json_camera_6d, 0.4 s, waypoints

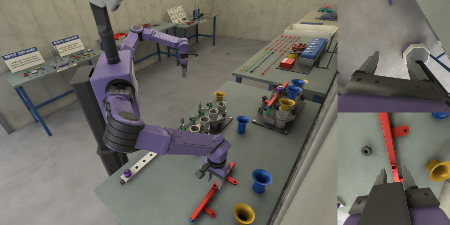R 191 285 785, 10 80 59, 74 33 -58, 44. L 120 -294 1424, 10 80 59, -12 60 -79, 78. Base. Camera 781, -10 -80 -59
{"right": {"position": [0.191, 0.285, 0.785], "rotation": [0.661, -0.497, 0.563, 0.743, 0.330, -0.582], "gripper": 0.044}, "left": {"position": [0.120, -0.294, 1.424], "rotation": [0.988, -0.004, -0.158, -0.124, 0.596, -0.793], "gripper": 0.078}, "base": [0.000, 0.000, 0.000]}

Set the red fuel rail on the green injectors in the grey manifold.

{"right": {"position": [0.197, 0.323, 0.812], "rotation": [0.667, -0.491, 0.560, 0.739, 0.335, -0.585], "gripper": 0.044}, "left": {"position": [0.120, -0.294, 1.424], "rotation": [0.988, -0.004, -0.157, -0.124, 0.596, -0.793], "gripper": 0.078}, "base": [0.000, 0.000, 0.000]}
